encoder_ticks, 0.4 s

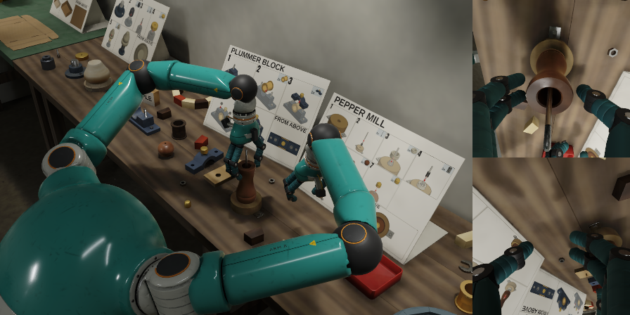R joints 120 68 -74 98 106 -75 -94, 560 -110 118, 16 32 -93, -88 47 0, 44, tips 0 -31 146, 12 30 147, -12 30 147. L joints 133 54 -82 94 -66 88 71, 501 52 133, -1 -8 -100, 100 4 -2, 61, tips 0 40 146, 12 -39 147, -12 -39 147. Torso joints 379. Base. Camera -212 -753 930, 52 63 -58, 76 -65 -1
3411,2824,1209,3167,3252,1196,977,44,0,-31,146,12,30,147,-12,30,147,3560,2661,1111,3113,1293,3051,2857,61,0,40,146,12,-39,147,-12,-39,147,379,0,0,2048

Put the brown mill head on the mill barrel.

3411,2824,1209,3167,3252,1196,977,44,0,-31,146,12,30,147,-12,30,147,3620,2654,1142,3048,1332,3130,2839,63,0,40,146,12,-39,147,-12,-40,147,379,0,0,2048
